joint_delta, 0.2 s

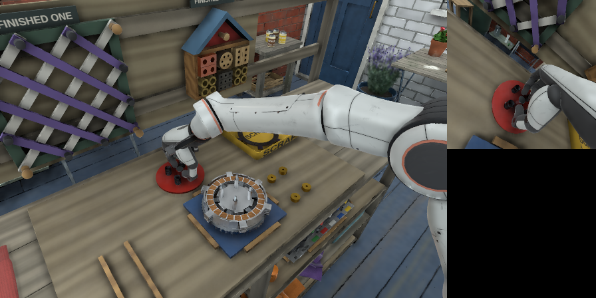R joints -6 28 86 -14 34 -1, 781 93 31, -1 0 -100, 100 3 -1, 18, tips 24 39 155, 24 94 157, 8 61 105, -14 57 93, -30 56 84. Torso joints 403. Base. Camera 238 390 614, 59 -51 -63, -63 -77 3

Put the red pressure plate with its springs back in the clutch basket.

R499500502499497503499t500500500i500500500m500500500r500500500l500500500 B500500500
